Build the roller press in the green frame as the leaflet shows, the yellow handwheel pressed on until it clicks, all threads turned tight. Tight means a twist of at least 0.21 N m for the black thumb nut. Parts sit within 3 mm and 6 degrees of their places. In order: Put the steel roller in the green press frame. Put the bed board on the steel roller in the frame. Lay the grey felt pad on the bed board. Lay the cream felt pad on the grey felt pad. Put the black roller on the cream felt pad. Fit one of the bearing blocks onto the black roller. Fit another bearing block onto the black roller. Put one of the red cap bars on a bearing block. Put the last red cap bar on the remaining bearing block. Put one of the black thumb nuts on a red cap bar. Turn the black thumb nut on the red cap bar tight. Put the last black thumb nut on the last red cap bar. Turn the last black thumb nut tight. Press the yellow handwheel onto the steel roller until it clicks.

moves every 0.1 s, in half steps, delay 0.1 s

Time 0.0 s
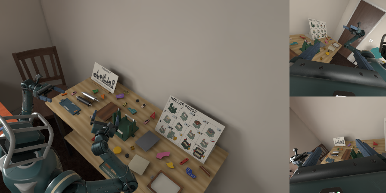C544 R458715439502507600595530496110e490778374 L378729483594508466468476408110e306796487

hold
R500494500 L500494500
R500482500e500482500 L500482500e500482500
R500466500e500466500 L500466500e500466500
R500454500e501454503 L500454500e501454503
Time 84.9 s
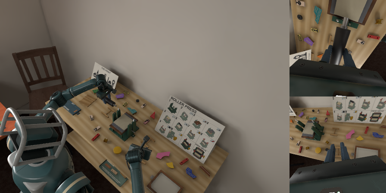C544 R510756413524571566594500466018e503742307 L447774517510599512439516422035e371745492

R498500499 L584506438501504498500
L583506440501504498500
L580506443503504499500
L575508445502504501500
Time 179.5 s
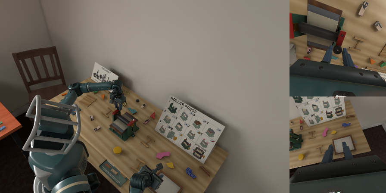C544 R529756376548571551573500432030e481742281 L464785512500600499420500560035e392749521

L501500498
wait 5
L500502500
hold
hold
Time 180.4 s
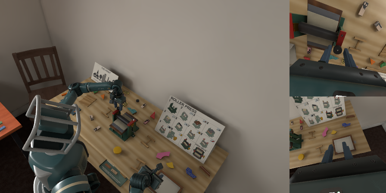C544 R529756376548571551573500432030e481742281 L464785512500600499420500560038e392749521

hold
L500490500
L500478500
L501464503499496497500
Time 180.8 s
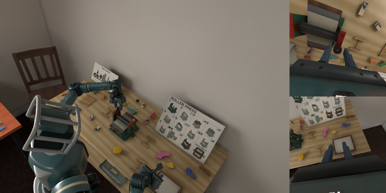C544 R529756376548571551573500432030e481742281 L464784512500600499420500560038e392749521

L502458505497490497500e499472502
L506468511495480496500e495472502
L513484518492470493500e493486502
L514502525489460489500
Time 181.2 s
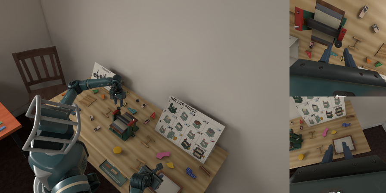C544 R529756376548571551573500432030e481742281 L465776514503600497414504551038e392745521

L517514528485452488500
L518520531485450488500
L520520531486452486500
L518518531486452486500
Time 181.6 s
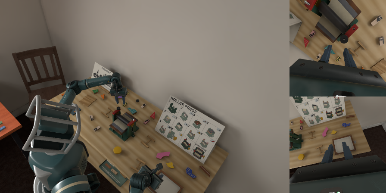C544 R529756376548571551573500432030e481742281 L469779520515598489403516516038e389746521

L518518531486450486500
L520518531486450486500
L519518533488452487500
L518518532488452487500
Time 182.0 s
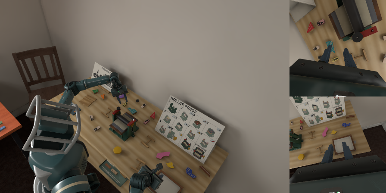C544 R529756376548571551573500432030e481742281 L473784527530595487406526477038e385748521

L518518532485450488500
L519518535485450488500
L519518535486452486503
L517518534486452486500
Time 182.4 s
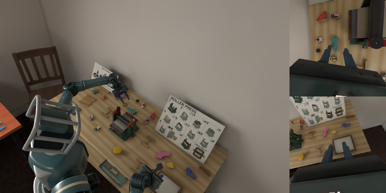C544 R529756376548571551573500432030e481742281 L477788535542590491425530441039e382750521

L517518534486450486500
L519520535488450487500
L517518534487450489504
L516518536485450488500
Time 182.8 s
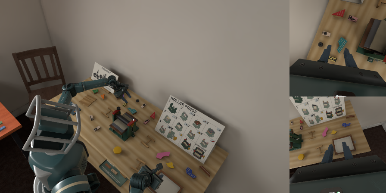C544 R529756376548571551573500432030e481742281 L481792542553585501456529415045e380752521

L516518536486452486500
L516520536486452486500
L514518535486450486500
L514518535485450488500
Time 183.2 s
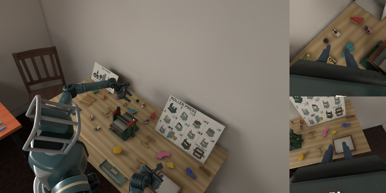C544 R529756376548571551573500432030e481742281 L485796550559580513493521402045e380754521

L514518535487452489503
L514518535487452489500
L512520535486454486500
L513524533488456487500
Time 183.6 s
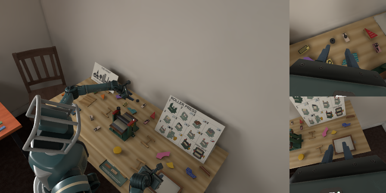C544 R529756376548571551573500432030e481742281 L488800558559576527531510405048e383757521

L514528531489460489500
L514536525492474493500
L514542520497486497500
L510534512498492499500
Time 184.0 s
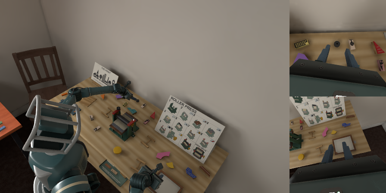C544 R529756376548571551573500432030e481742281 L491807564556574536553500416048e389761520

L507522505
L504510501
L502506501
hold
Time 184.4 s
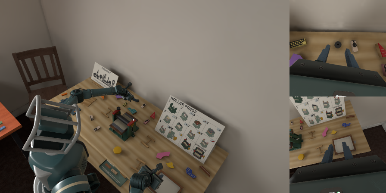C544 R529756376548571551573500432030e481742281 L493812566556574537556500417048e392763519

hold
hold
L506506502500498500500
L511512504500494500500
L517520506500494500500
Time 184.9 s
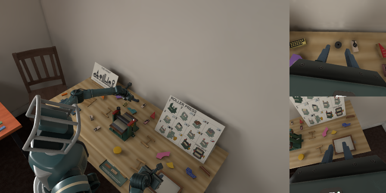C544 R529756376548571551573500432030e481742281 L493812566555574537556500417048e393763518

L520526510502494501500
L521528512502494501500
L518526513
L515520512
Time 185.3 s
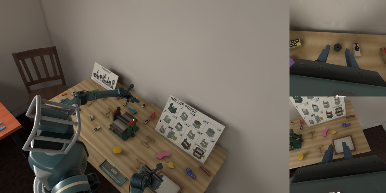C544 R529756376548571551573500432030e481742281 L497818568553574540560500420048e399766516

L510514508
L506506502
L502502501
hold
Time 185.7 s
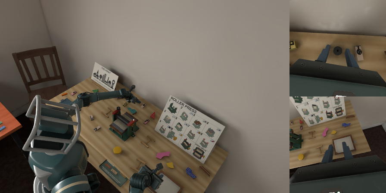C544 R529756376548571551573500432030e481742281 L500821570553574540560500420048e404767515

hold
L500500500500500500460
L500500500500500500460
L500500500500500500460
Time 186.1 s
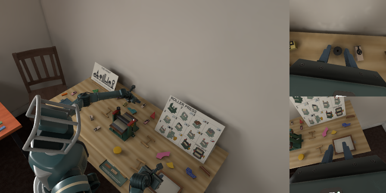C544 R529756376548571551573500432030e481742281 L500821570553574541560501420038e404767515

L500500500500500500467
hold
hold
hold
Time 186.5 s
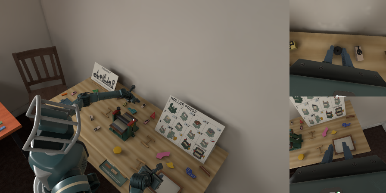C544 R529756376548571551573500432030e481742281 L500821570553574541560501420025e404767515

hold
hold
L500490500
L499478497
L499462491500502500500
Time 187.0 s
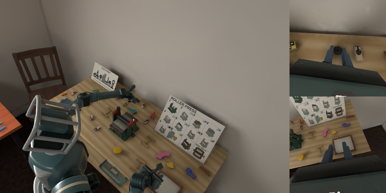C544 R529756376548571551573500432030e481742281 L500820570553574541560501420025e404767515

L499452480
L498448454500504500500
L495450430500508500500
L493452412500510500500
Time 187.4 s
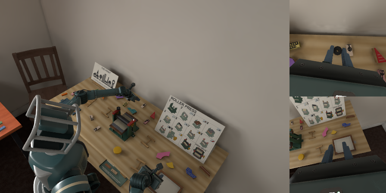C544 R529756376548571551573500432030e481742281 L499809562554574539558501419025e399764517

L494452404497512501500
L494452399499512502500
L494452399500512500500e483482506
L494452399500512500500e492478505
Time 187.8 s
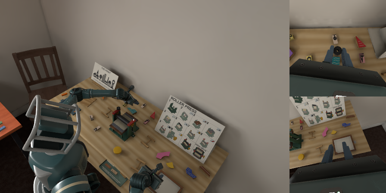C544 R529756376548571551573500432030e481742281 L498798541557574535551501414025e391760519

L494454399499510502500e497486503
L494452397497510501500e504492501
L494452397498512499500e515490499
L494452397500512500500e520490499
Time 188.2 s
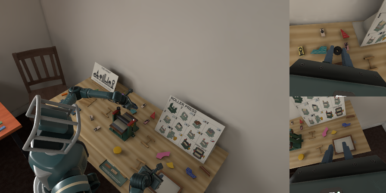C544 R529756376548571551573500432030e481742281 L496787519560574530544501410025e390757520

L494452397499512502500e529488498
L495454402499512502500
L494462410500510500500
L496482432500508500500
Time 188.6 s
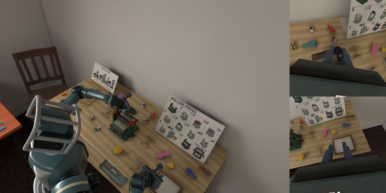C544 R529756376548571551573500432030e481742281 L494777497562574525536501407025e396755520

L498504456
L500518478
L500520494500502500500
L500512500
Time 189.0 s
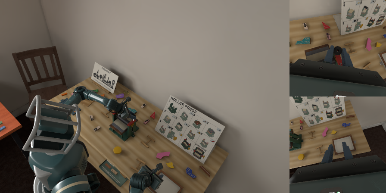C544 R529756376548571551573500432030e481742281 L494778488563574523533501406025e400755519

L500506500
hold
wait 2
L500502500
L503504499
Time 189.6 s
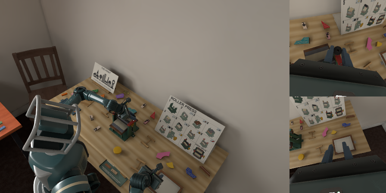C544 R529756376548571551573500432030e481742281 L494779488563574522533501405025e400756519

L503506499498500499500
L501508498
L500510500
L500510500
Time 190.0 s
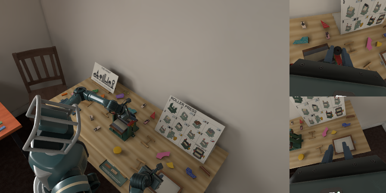C544 R529756376548571551573500432030e481742281 L494781488563574522533500405025e400757518

L500510500
L500510500
L500510500
L500510500
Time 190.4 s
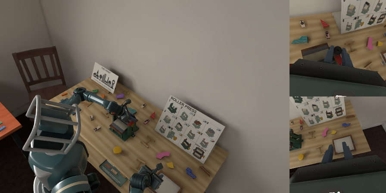C544 R529756376548571551573500432030e481742281 L494783488563574522533500405025e399757518

L500508500
L500512500
hold
L500500500
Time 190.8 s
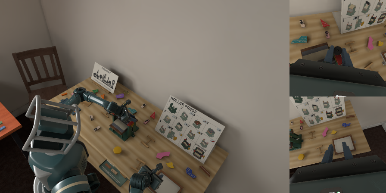C544 R529756376548571551573500432030e481742281 L494783488564574522533500406025e399758518

hold
hold
hold
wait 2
L500500500500500500514
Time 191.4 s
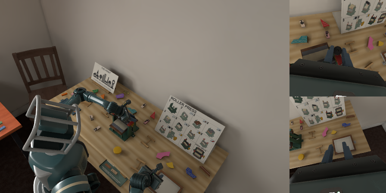C544 R529756376548571551573500432030e481742281 L494783488564574522533500405025e399758518

hold
hold
hold
hold
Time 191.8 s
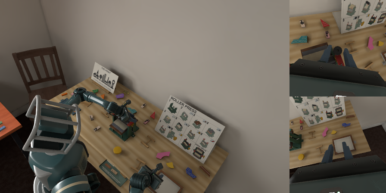C544 R529756376548571551573500432030e481742281 L494783488564574522533500405039e399758518

L500502500499500504500
L500502500496500509500
L500502500494500515500
L500502500492500521500
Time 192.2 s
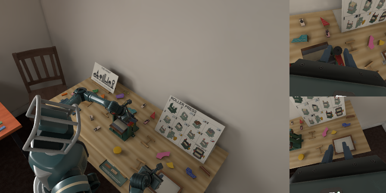C544 R529756376548571551573500432030e481742281 L494784488560577521533500406039e400758518

L500502500491500522500
L501502498491500522500
L498502499493500523500
L498502499493500523500
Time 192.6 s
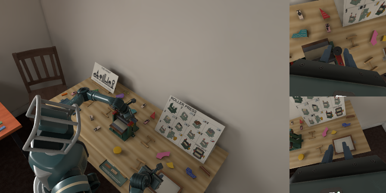C544 R529756376548571551573500432030e481742281 L494784488546588516533500406039e406756517

L498502499491500522500
L500502500491500522500
L500502500491500522500
L498502499491500524500
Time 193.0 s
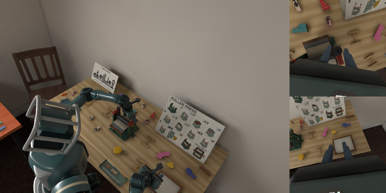C544 R529756376548571551573500432030e481742281 L494785488529595510533500406039e412754515

L498500499493500523500
L498500499493500523500
L498500499491500522500
L498500499492502521500e524482488
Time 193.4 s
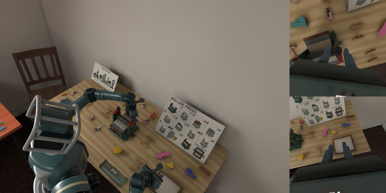C544 R529756376548571551573500432030e481742281 L493785488512599504533500406039e419752512

L498500499494500517500
L500500500496500511500e513480494
hold
L500498500501500503500e500488500
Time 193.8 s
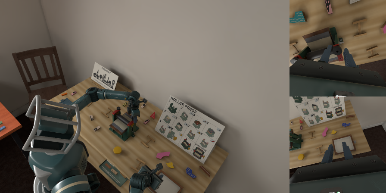C544 R529756376548571551573500432030e481742281 L493785487500600500532500405039e423748510

Le500490500
hold
hold
hold
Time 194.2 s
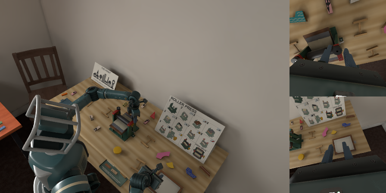C544 R529756376548571551573500432030e481742281 L493785487500600500532500405039e423747509

L499500502498460499497
L499502502498418499500
L497502501500406500500
L500500500500404500500
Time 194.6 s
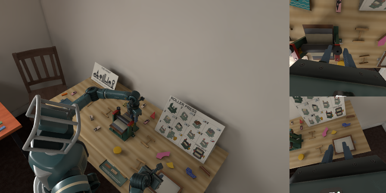C544 R529756376548571551573500432030e481742281 L493785488500600500566499425036e423747510

L500500500499404502500
L500500500499406502500
L500500500499406502500e499484502
L500500500499404502500
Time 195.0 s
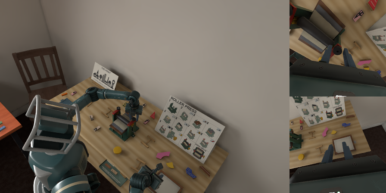C544 R529756376548571551573500432030e481742281 L493785487500600500599500488036e423748510

L499498502500404500500
L500500500500412500486
L500500500499444502500
hold
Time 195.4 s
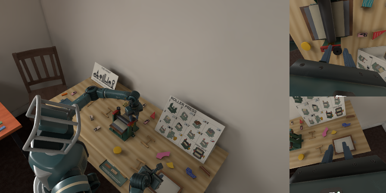C544 R529756376548571551573500432030e481742281 L493785488500600500585500552032e423746510

hold
L500500500501508498500
L500500500501546498500
L500500500500586500500
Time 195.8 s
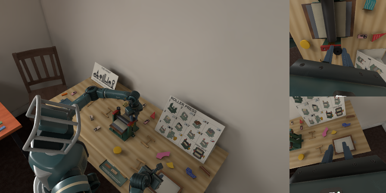C544 R529756376548571551573500432030e481742281 L493785488501600500587499549026e423746510

L500500500500602500500
L500500500501606498500
L500500500501608498500e499490502
L500500500501608498500
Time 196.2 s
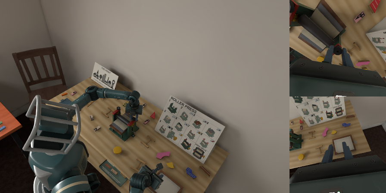C544 R529756376548571551573500432030e481742281 L493785488500600500597500475026e423746510

L500500500501608498500
L500500500501608498500
L500500500501606498500
L500500500501606498500
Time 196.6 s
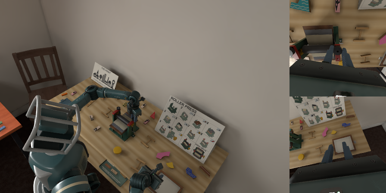C544 R529756376548571551573500432030e481742281 L493785488500600500547500412026e423745510

L500500500501606498500
L500500500501608498500
L499500502500608500500
L499500502500608500500
